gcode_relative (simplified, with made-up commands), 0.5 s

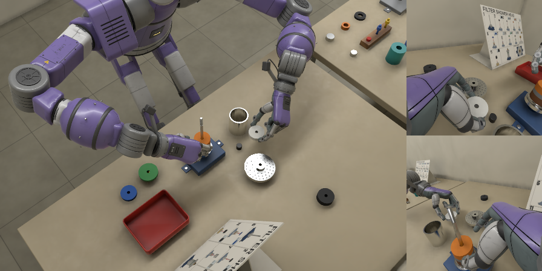R 507 -146 125, -32 56 -77, 87 50 0, 35, tips 15 12 125, 15 81 125, 6 43 75, -10 40 66. L 549 43 71, -18 -62 -77, -96 28 0, 26, tips 15 -18 124, 15 -75 125, 6 -44 67, -10 -42 60. Base. Camera 1044 -469 1142, -45 29 -84, 57 82 -2

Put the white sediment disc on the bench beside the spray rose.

T1 G91 G1 X-11.1 Y19.3 Z-17.3 A0.0 B0.0 C0.2 S34.9
T2 G91 G1 X2.5 Y8.6 Z-51.2 A-0.2 B0.1 C0.6 S11.8
